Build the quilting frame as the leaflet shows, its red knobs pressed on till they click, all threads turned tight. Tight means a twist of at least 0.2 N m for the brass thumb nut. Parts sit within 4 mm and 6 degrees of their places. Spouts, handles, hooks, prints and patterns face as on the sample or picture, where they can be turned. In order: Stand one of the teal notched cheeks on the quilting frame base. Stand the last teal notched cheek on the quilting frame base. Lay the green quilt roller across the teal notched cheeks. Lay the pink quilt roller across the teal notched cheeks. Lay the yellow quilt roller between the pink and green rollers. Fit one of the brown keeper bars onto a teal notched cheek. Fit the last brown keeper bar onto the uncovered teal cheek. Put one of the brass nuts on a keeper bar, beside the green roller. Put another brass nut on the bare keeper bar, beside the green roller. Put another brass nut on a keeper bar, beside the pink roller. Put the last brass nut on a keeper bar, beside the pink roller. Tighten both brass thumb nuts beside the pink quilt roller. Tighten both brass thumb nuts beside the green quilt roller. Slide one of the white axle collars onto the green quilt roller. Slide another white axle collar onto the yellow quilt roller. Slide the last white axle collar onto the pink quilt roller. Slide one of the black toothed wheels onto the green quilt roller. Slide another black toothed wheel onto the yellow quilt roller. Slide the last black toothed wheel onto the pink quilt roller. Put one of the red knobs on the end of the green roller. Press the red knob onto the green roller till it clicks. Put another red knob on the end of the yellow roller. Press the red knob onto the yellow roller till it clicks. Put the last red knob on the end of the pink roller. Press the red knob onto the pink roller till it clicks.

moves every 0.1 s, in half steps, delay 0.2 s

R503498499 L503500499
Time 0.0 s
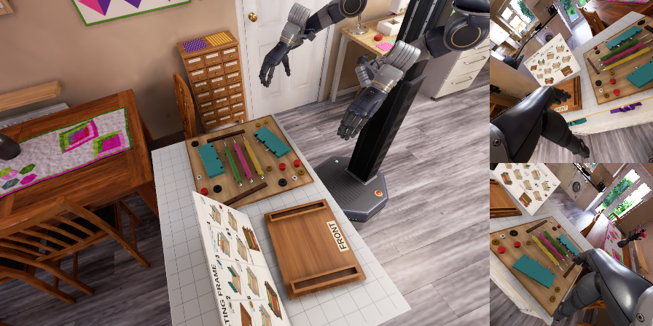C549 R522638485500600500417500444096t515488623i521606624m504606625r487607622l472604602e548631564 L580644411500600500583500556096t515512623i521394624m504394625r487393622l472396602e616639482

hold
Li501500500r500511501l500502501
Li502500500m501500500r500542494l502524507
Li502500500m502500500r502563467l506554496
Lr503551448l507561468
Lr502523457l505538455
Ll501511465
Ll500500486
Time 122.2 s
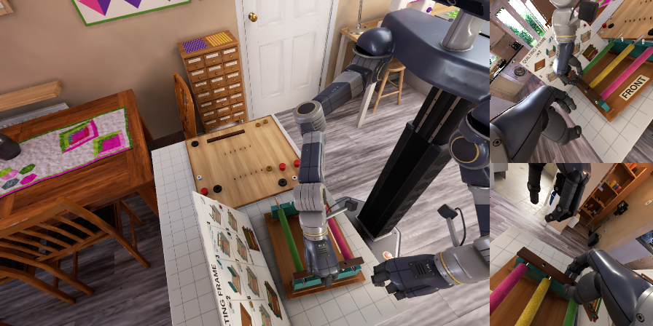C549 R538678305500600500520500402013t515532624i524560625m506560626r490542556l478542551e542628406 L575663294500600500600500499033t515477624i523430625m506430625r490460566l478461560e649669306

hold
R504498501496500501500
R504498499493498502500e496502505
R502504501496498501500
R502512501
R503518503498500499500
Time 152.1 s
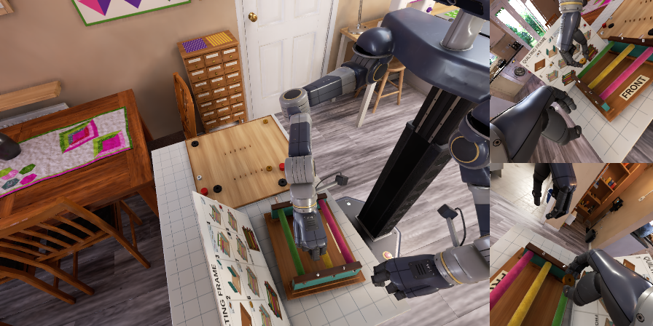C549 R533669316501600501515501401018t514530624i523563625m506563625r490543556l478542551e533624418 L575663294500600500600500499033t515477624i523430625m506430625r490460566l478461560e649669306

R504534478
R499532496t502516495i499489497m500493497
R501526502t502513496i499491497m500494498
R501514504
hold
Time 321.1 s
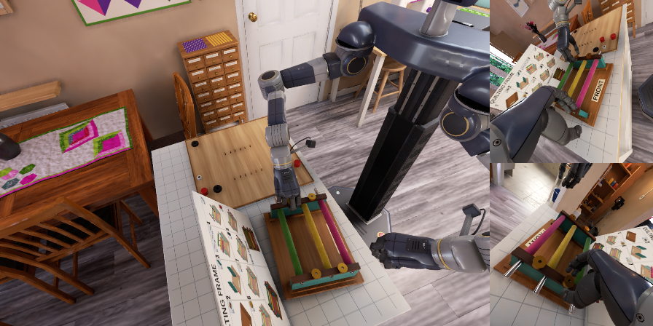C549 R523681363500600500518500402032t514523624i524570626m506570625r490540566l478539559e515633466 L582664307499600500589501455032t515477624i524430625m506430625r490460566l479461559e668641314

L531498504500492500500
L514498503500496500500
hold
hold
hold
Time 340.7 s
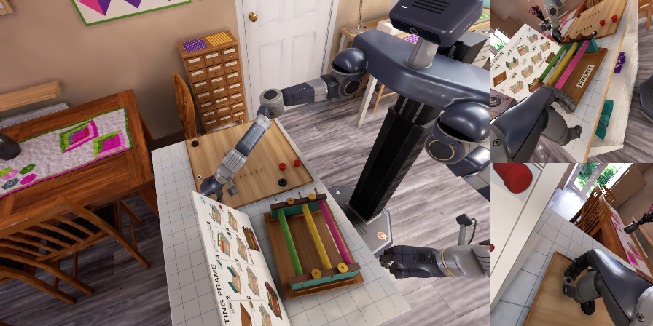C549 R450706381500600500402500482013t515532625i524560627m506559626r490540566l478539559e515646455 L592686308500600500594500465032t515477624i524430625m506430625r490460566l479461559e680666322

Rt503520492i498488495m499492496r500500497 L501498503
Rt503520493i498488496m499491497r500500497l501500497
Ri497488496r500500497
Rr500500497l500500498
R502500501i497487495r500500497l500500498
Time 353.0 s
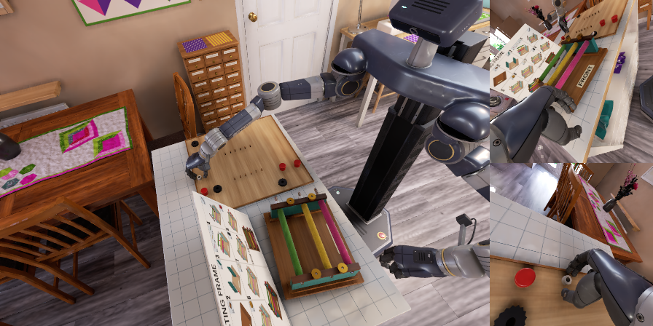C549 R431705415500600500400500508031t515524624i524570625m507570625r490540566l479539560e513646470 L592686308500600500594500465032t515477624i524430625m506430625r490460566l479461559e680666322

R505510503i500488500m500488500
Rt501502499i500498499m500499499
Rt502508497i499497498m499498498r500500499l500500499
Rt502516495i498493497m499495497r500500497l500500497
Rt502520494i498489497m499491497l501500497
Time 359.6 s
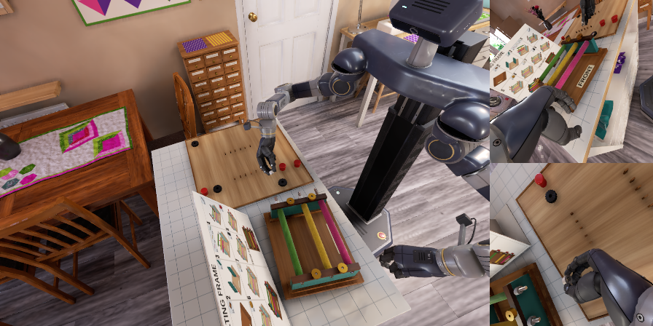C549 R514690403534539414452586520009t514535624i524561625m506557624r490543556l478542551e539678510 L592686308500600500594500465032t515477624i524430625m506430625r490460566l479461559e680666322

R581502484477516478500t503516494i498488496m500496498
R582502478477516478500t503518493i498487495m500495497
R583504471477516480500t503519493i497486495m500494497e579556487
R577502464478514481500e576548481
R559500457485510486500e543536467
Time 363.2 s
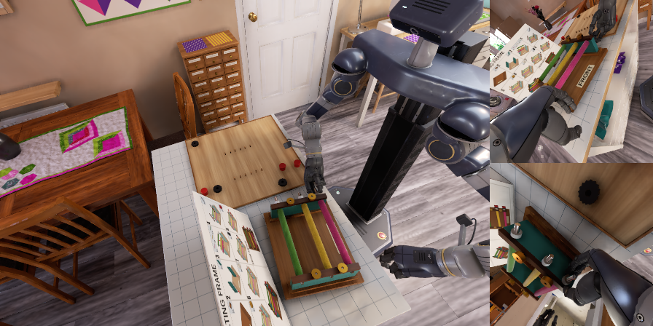C549 R549689375516501401482598498023t514528624i524567626m506565624r490542558l478541553e558703489 L592686308500600500594500465032t515477624i524430625m506430625r490460566l479461559e680666322

Rr500500502l500499504
Rm501500500r500500502
Rr500500502l501499502
Rr500500502
Rr500500502l501500501
Rr500500502
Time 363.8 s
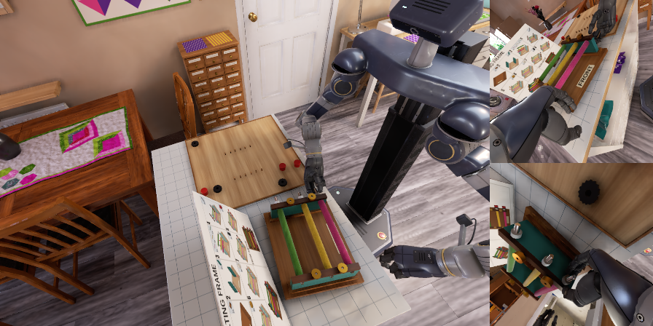C549 R549690375516501401482598498025t515527624i524567626m507567625r490541563l479539559e558703489 L592686308500600500594500465032t515477624i524430625m506430625r490460566l479461559e680666322

R499500506r500500502
R498500517
R496498531r500500501e514496527
R495498542
R488496552502498501500t500491500i500508500m500509500
R480494559504498502500t500489500i500510500m500511500
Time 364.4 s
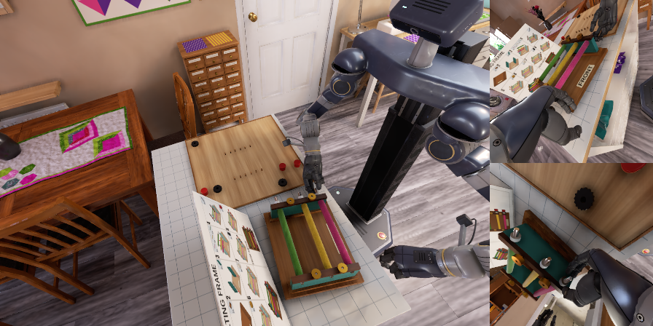C549 R548689379516501401482598498025t515527624i524567626m507567625r490541565l479539559e560703492 L592686308500600500594501465032t515477624i524430625m506430625r490460566l479461559e680666322

R462492564508496506500e490474548
R441488567514492511500e458458546
R427484567520488514500e438444541
R420482564523488516500e433438537
R415482561523488516500e436434531
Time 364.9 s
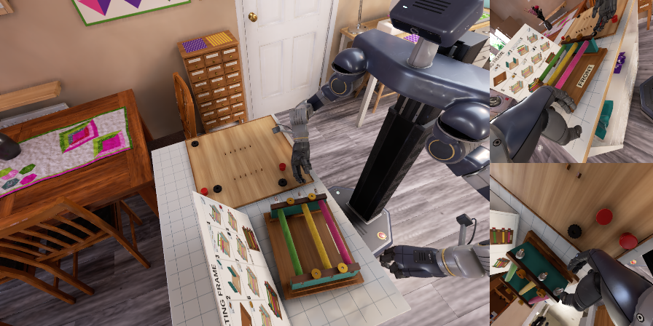C549 R538688396520511403476597506046t515517624i524577626m507578625r490541566l479539559e559697505 L592686308500600500594501465032t515477624i524430625m506430625r490460566l479461559e680666322

R414482558523486516500e443432526
R413484556524486519500e448432519
R413484556524486519500e453434515
R413486556524488519500e457436510
R412488553526488519500
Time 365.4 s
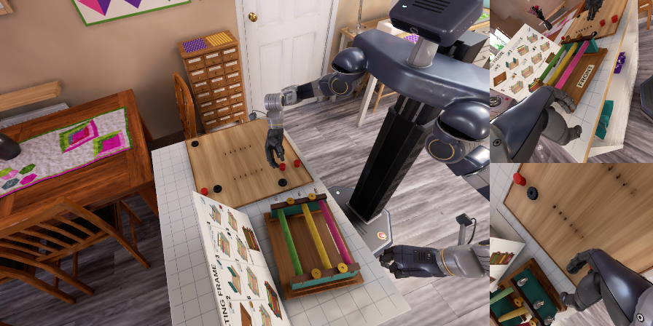C549 R512684414529539413458587525046t515516624i524577626m507578625r490541566l479539559e540675514 L592686308500600500594500465032t515477624i524430625m506430625r490460566l479461559e680666322

R412488553526486519500
R413488551526486519500
R413490551526488519500e471444495
R413492551526488519500e472442493
R411494550526486519500e476448490
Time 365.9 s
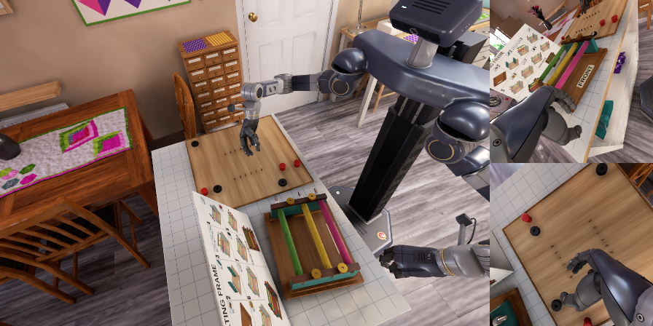C549 R490682427531562428441572537046t515516624i524577626m507578625r490541566l479539559e533663514 L592686308500600500594500465032t515477624i524430625m506430625r490460566l479461559e680666322

R411494550526486519500e477456484
R413496551526488519500e477458480
R413498551526488519500e477460478
R414498549526486519500e477464473
R414500549528486520500e480470472
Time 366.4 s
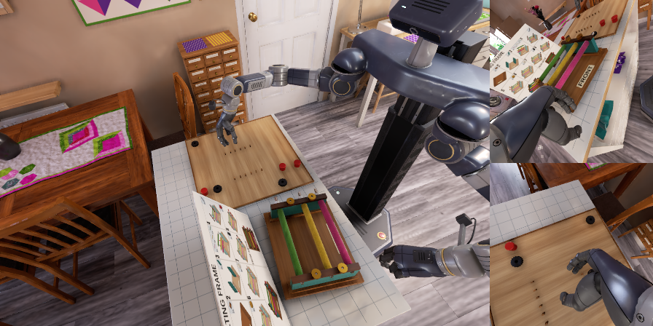C549 R465681442526582449425550543046t515516624i524577626m507578625r490541566l479539559e526649511 L592686308500600500594500465032t515477624i524430625m506430625r490460566l479461559e680666322

R414504549528488520500e481472471
R413506547526488519500
R413508547526486519500
R415514547527486522500
R417518547525486521500
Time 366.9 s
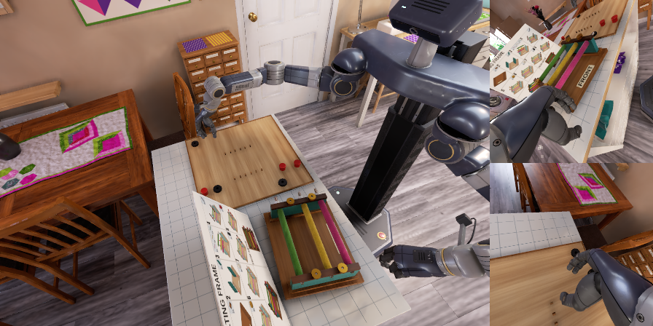C549 R440682456516596475413525542046t515516624i524577626m507578625r490541566l479539559e520640503 L592686308500600500594500465032t515477624i524430625m506430625r490460566l479461559e680666322

R421524544524488519500
R436534536522490515500
R457542524514492511500
R478542514507496508500
R493534505
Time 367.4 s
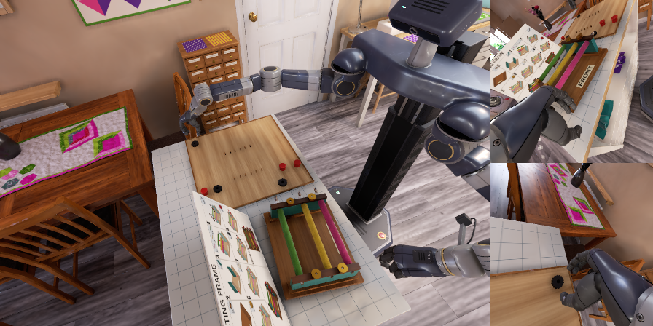C549 R418690469502600499406502534046t515516624i524577626m507578625r490541566l479539559e516642490 L592686308500600500594500465032t515477624i524430625m506430625r490460566l479461559e680666322

R500522500
hold
hold
hold
hold
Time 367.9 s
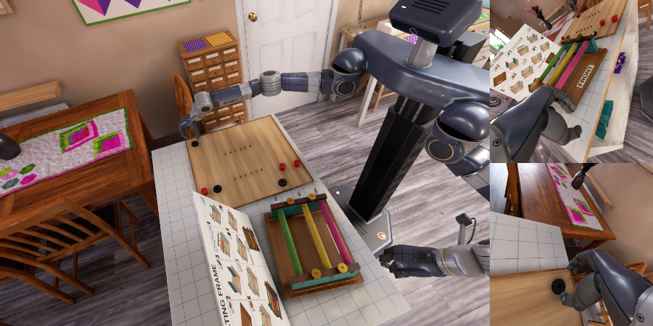C549 R416695469500600500406500534046t515516624i524577626m507578625r490541566l479539559e515644489 L592686308500600500594500465032t515477624i524430625m506430625r490460566l479461559e680666322

hold
R504500500
Re500494500
hold
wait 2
R502504501
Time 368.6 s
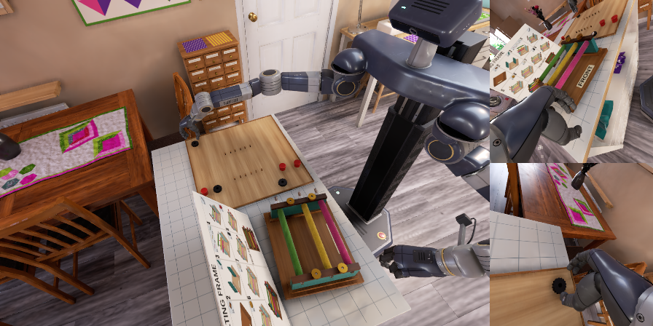C549 R416696469500600500406500534046t515516624i524577626m507578625r490541566l479539559e516644489 L592686308500600500594500465032t515477624i524430625m506430625r490460566l479461559e680666322

R504512502
R503524504
R502532505
R504534502
R504530500t500505500i500495500m500496500
R502524501t500508500i500492500m500492500
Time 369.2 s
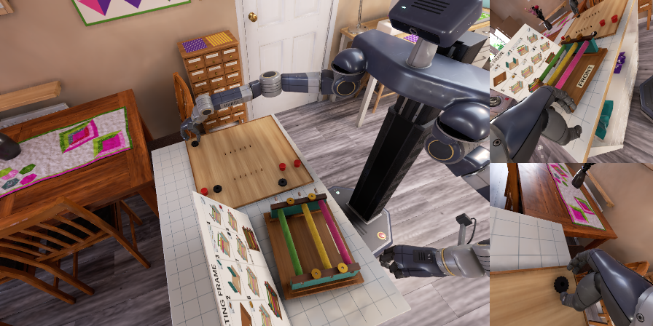C549 R417702470500600500406500534046t515516624i524577626m507578625r490541566l479539559e516647489 L592686308500600500594500465032t515477624i524430625m506430625r490460566l479461559e680666322

R502516501t501507499i499497499m500497499
R502506501t500501500i500497500m500497500
Ri500495500m500495500
Rt500497501i500501501m500496501
Rt500499501i500499500m500498500
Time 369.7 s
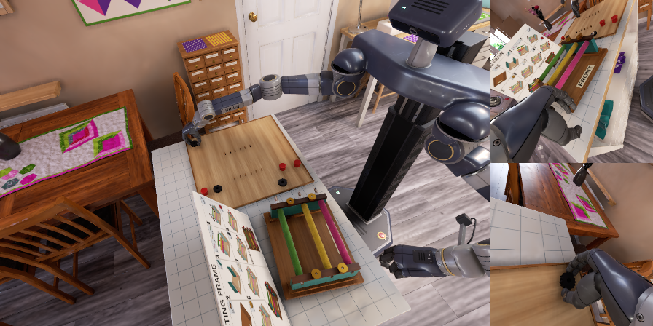C549 R417706469500600500406500534034t515523624i524572625m507572625r490541566l479539559e516649488 L592686308500600500594500465032t515477624i524430625m506430625r490460566l479461559e680666322

Rt501509499i499497499m499498499r500500499l500500499
Rt502519496i499490498m499492497r500500497l500500497
Rt502524494i499488497m499490496
Rt502521494r500500497l501500497
Rt502521494i498488497m500490496r500500497l501501498
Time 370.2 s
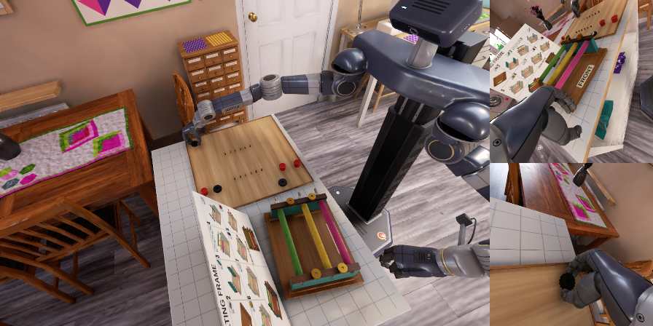C549 R417706469500600500406500534031t515523624i524569625m506569625r490541564l479539558e516649488 L592686308500600500594500465032t515477624i524430625m506430625r490460566l479461559e680666322

R502490501m500490497l501501498
R504476500r500500497l500500498
R505456498497500501500l500500498
R512442495492502498500r500501497l500500498
R531438482481504493500e505472527
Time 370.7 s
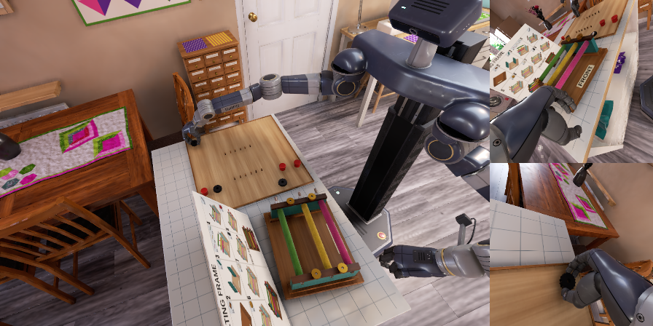C549 R417704469500600500406500534029t515524624i524568625m506568625r490541560l479540554e516648489 L592686308500600500594500465032t515477624i524430625m506430625r490460566l479461559e680666322

R548442465472504489500t501521495l500501498
R561452456469506487500r499501499
R567464448466506488500
R571472446464506487500
R574478443465506485500t502521494r500501499l500501500e517514533
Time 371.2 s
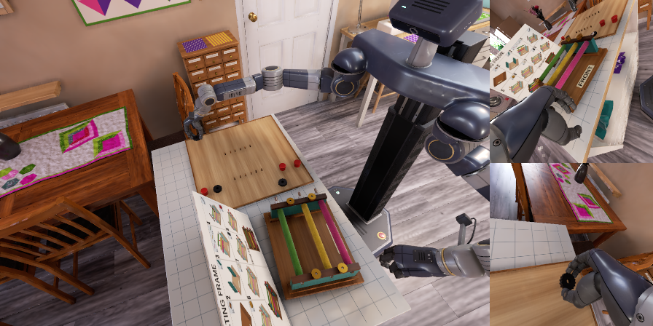C549 R426689462506598481408513536029t514524624i524568625m506568625r490542557l479541551e518643498 L592686308500600500594500465032t515477624i524430625m506430625r490460566l479461559e680666322

R578484440465506485500e518518531
R579488438465506485500e522530528
R582492437464506487500e520538523
R582494436464506487500e523546520
R582498436465506485500e523550513
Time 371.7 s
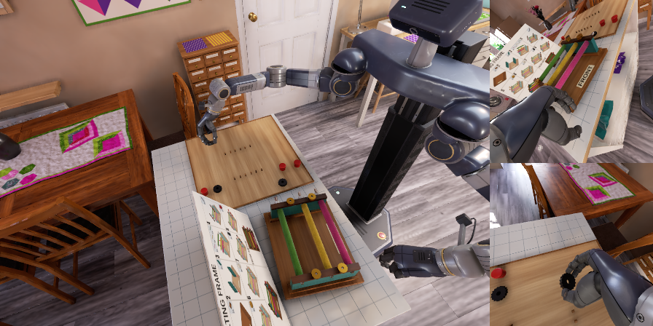C549 R446683445515586451413535534029t514524624i524568625m506568625r490543556l478542551e524649508 L592686308500600500594500465032t515477624i524430625m506430625r490460566l479461559e680666322

R582500433465506485500e524552510
R582504433464506487500e526554506
R581506435466504488500e530558503
R581508435466504488500e532564498
R582510433464506487500e535566492
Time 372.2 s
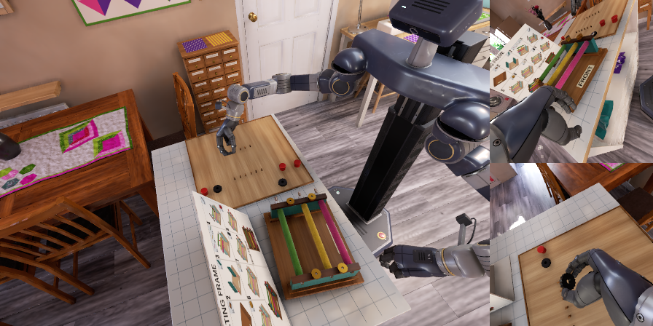C549 R471682423520560422421556523029t514524624i524568625m506568625r490543556l478542551e533666512 L592686308500600500594500465032t515477624i524430625m506430625r490460566l479461559e680666322

R580512432465506485500
R577516433467506486500
R575520432466506488500
R573522431466506488500e555572469
R570522429466506488500e557566465
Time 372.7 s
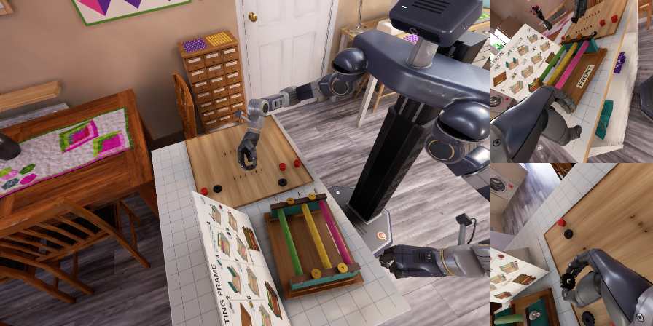C549 R493685404521529407429571506029t514524624i524568625m506568625r490543556l478542551e545685508 L592686308500600500594500465032t515477624i524430625m506430625r490460566l479461559e680666322

R562522428469504490500
R548518430478502491500
R531512435487502496500
R516506452
R508502470
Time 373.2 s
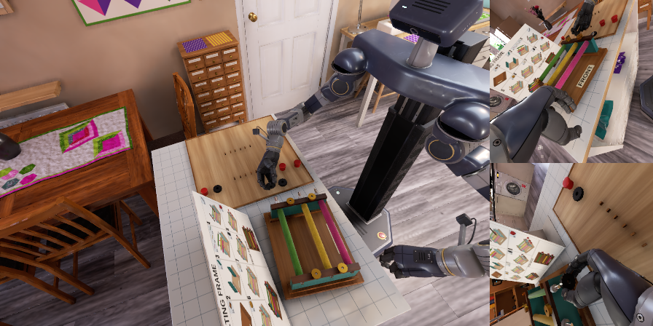C549 R508689385519502402436576490029t514524624i524568625m506568625r490543556l478542551e555698499 L592686308500600500594500465032t515477624i524430625m506430625r490460566l479461559e680666322

R503500488
hold
hold
hold
hold
R498498504e496494505
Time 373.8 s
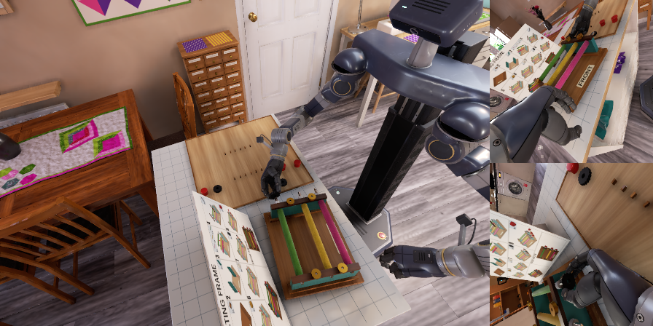C549 R510690378518500402436576489029t514524624i524568625m506568625r490543556l478542551e554700494 L592686308500600500594500465032t515477624i524430625m506430625r490460566l479461559e680666322

Re496494505
hold
R501500503
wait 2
R503500499498502499500
R504500495496504498500
R506498492
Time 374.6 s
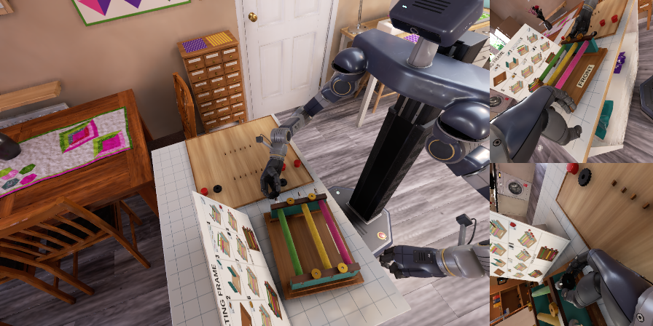C549 R509690378518500402436576489029t514524624i524568625m506568625r490543556l478542551e554699494 L592686308500600500594500465032t515477624i524430625m506430625r490460566l479461559e680666322

R505498489
R503500484
R505500480
R505498480
R505498485
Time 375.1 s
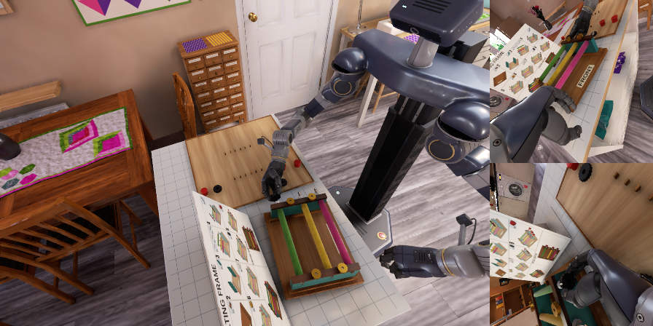C549 R510690374516499401437577489029t514524624i524568625m506568625r490543556l478542551e554700492 L592686308500600500594500465032t515477624i524430625m506430625r490460566l479461559e680666322

R502498492
hold
hold
hold
hold
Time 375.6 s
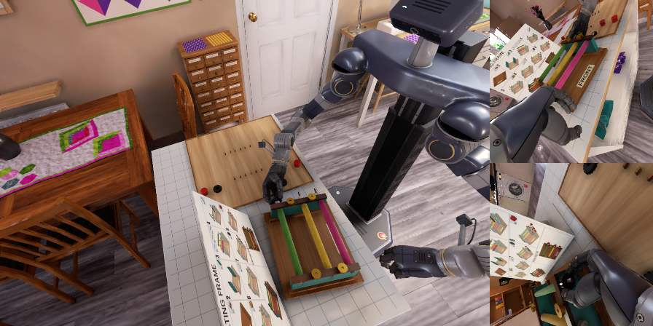C549 R511690371516499401437577489029t514524624i524568625m506568625r490543556l478542551e552700489 L592686308500600500594500465032t515477624i524430625m506430625r490460566l479461559e680666322

Rt502511498i499494499m500495499
Rt500499500i500499500m500499500
Rt500498500i500501500m500501500
Rt500498500i500503500m500503500
Rt500497500i500504500m500504500
Rt500496500i500505500m500505500r500499502l500499501
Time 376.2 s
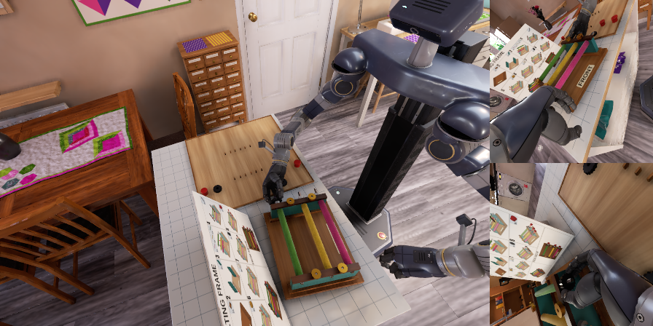C549 R511690371516499401437577489033t514521625i524569626m506569625r490543556l478542551e552700489 L592686308500600500594500465032t515477624i524430625m506430625r490460566l479461559e680666322

Rt501497500r500498504l500500503
Rt501499500r500499503l500499504
Rr500499506
Rt500501500r500499505l501497504
Rr500499505l501498503
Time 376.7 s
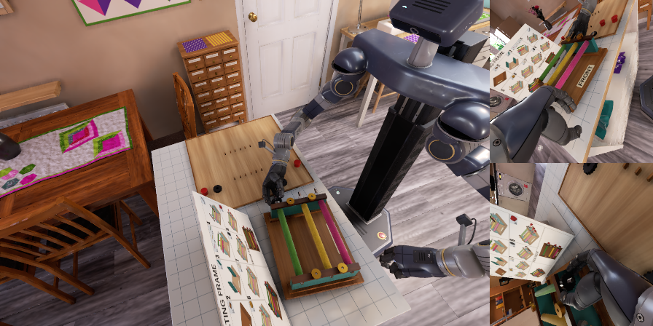C549 R511690371516499401437577489042t515518625i524574626m506574625r490541560l478541554e552700489 L592686308500600500594500465032t515477624i524430625m506430625r490460566l479461559e680666322

Rm501500500r500500502l501499503
Rr500500502
Rl500500502
Rl500500501
R500500509
R499500520e505500513
R498498532e509500522
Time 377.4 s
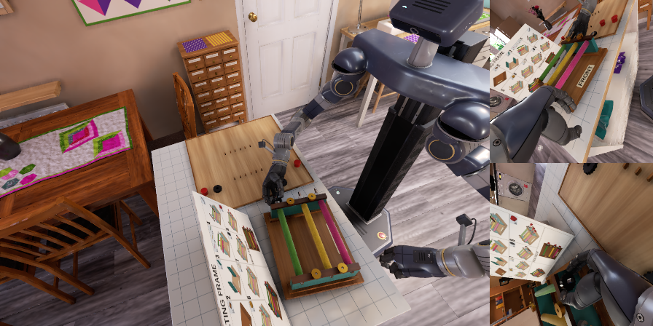C549 R511690371516499401437577489041t515519625i524574626m507574625r490540566l479539560e552700489 L592686308500600500594500465032t515477624i524430625m506430625r490460566l479461559e680666322

R494498544e517500528
R488494548505496504500t500497500i500503500m500503500
R483486540514492511500
R479476530523488516500
R482474518527486518500
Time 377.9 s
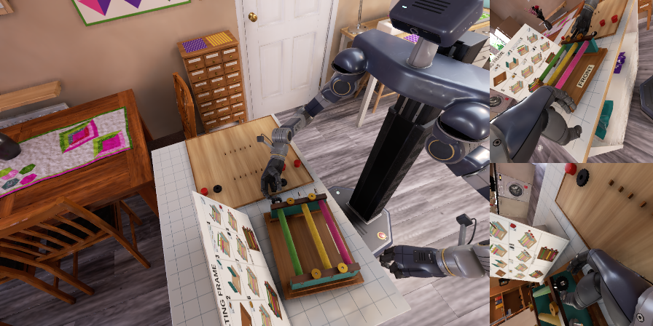C549 R509690379517500401436576489042t515518625i524575626m507575625r490540566l479539560e555699495 L592686308500600500594500465032t515477624i524430625m506430625r490460566l479461559e680666322

R485476513528486520500
R490478511528486520500e437440507
R495480511528484520500e443438503
R496482509526484519500e450442498
R498484508526486519500e454444493
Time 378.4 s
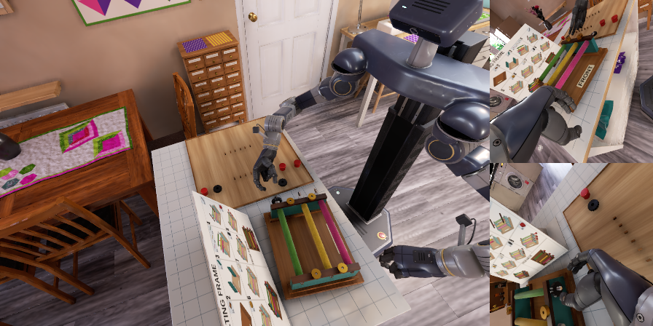C549 R505685385526528408424565498046t515516625i524577626m507577625r490540566l479539560e538685499 L592686308500600500594500465032t515477624i524430625m506430625r490460566l479461559e680666322

R500486509528486520500
R504486511528486520500
R505488512529486518500
R508490511529486518500
R511492510526486519500
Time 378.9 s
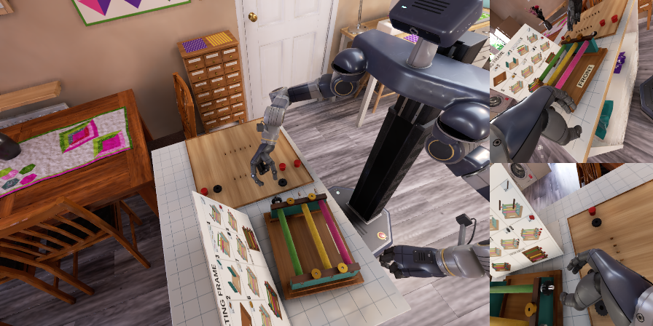C549 R505682388531559425412548502046t515516625i524577626m507577625r490540566l479539560e525667497 L592686308500600500594500465032t515477624i524430625m506430625r490460566l479461559e680666322

R513494511526486519500e477450489
R514496513528486520500
R515498514528486520500
R518500513529484518500
R520504514529486518500
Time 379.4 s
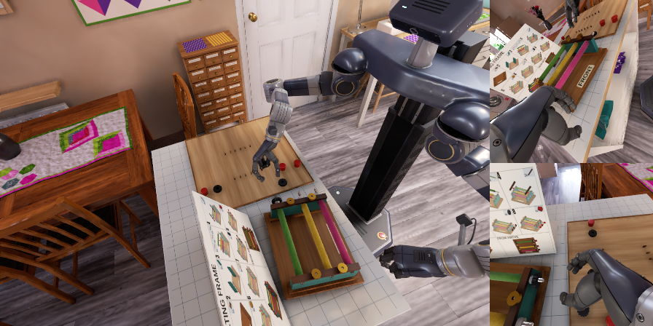C549 R507681391527579445405533501046t515516625i524577626m507577625r490540566l479539560e519656494 L592686308500600500594500465032t515477624i524430625m506430625r490460566l479461559e680666322

R523506513526486519500
R523506516526486519500e488460479
R525510517529486518500e488458470
R530516517529486518500e489466468
R532520518528484520500
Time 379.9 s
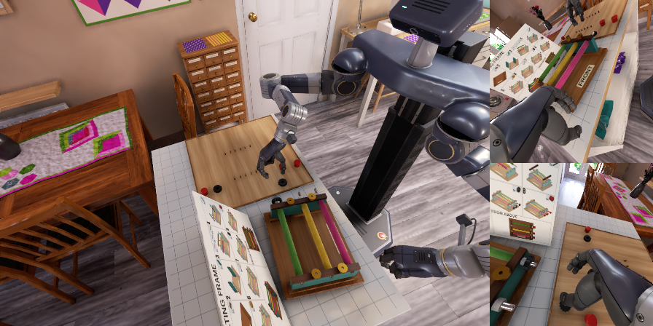C549 R512683396516595472401515494046t515516625i524577626m507577625r490540566l479539560e515646488 L592686308500600500594500465032t515477624i524430625m506430625r490460566l479461559e680666322

R529528518525486517500
R527542518522490515500
R521544512515492510500
R510534507
R503520504e500506500
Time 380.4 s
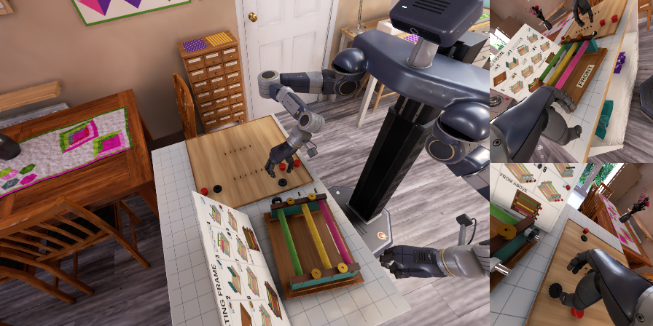C549 R519690401501600497401501483046t515516625i524577626m507577625r490540566l479539560e513640479 L592686308500600500594500465032t515477624i524430625m506430625r490460566l479461559e680666322

R501508503e500498500
hold
hold
hold
R501506503
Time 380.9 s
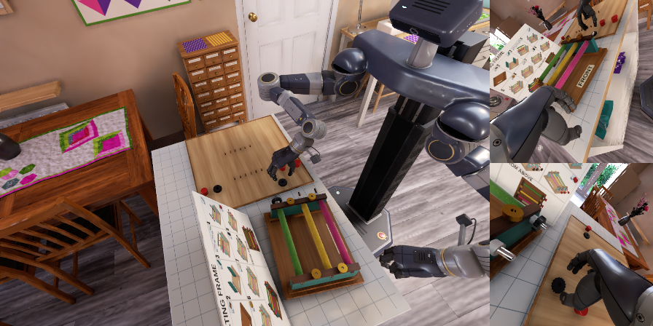C549 R520696402500600500402500482046t515516625i524577626m507577625r490540566l479539560e513641477 L592686308500600500594500465032t515477624i524430625m506430625r490460566l479461559e680666322

R501514503
R501524503
R501532503
R500534504
R501530503t500506500i500495500m500495500
R501524503i500489500m500489500e501506498
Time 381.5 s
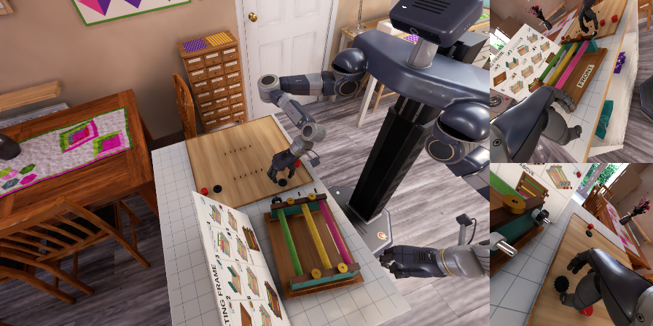C549 R520702402500600500402500482046t515516625i524577626m507577625r490540566l479539560e514645478 L592686308500600500594500465032t515477624i524430625m506430625r490460566l479461559e680666322

R501518503t500506500i500494500m500495500
Rt500505500i500494500m500494500
Rt501503499i500497499m500498499
Rt501511498i499493498m499494498r500500498l500501498
Rt502519495i499490497m499492497r500500497l501500497
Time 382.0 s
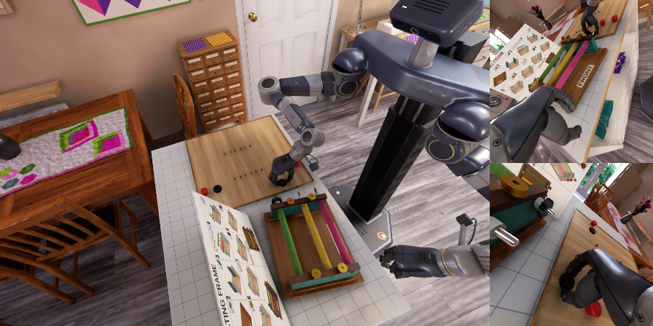C549 R520706402500600500402500482033t514521625i524570626m507569626r490540566l479539560e514646478 L592686308500600500594501465032t515477624i524430625m506430625r490460566l479461559e680666322

Rt503522494i499490497m499491497r500500497l501500497
Rt503523494i499490497r500500497l501501497
Ri498489497r500500497l501500498
Rr500500497l500500498
Rt502521494r500500497l500500498
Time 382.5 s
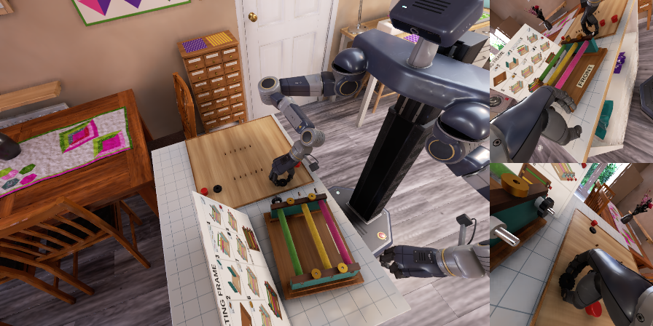C549 R520706402500600500402500482029t515523624i524567625m506566625r490540563l479539556e514646478 L592686308500600500594501465032t515477624i524430625m506430625r490460566l479461559e680666322

R501492503
R501478503r500501497l500501498
R502462501495504497500
R502454501488508492500t501514497i499492498m500495498l500501498
R502462501483512485500r500501499
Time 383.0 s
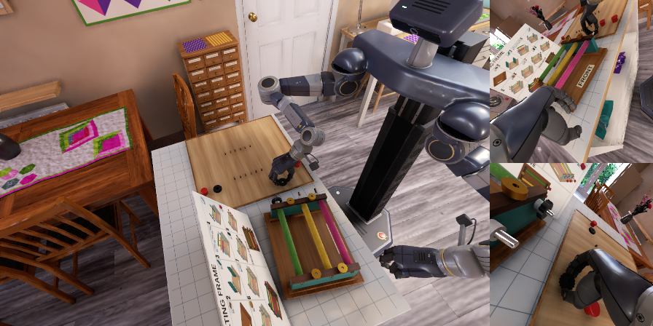C549 R520704402500600500402500482029t515523624i523568625m506567625r490540559l479540553e514646478 L592686308500600500594500465032t515477624i524430625m506430625r490460566l479461559e680666322

R504474502479516479500l500501499e507512537
R504484502476518477500r499501499e511520537
R504488500476518477500e512528539
R504490500476516477500
R504492500475516479500r500502499
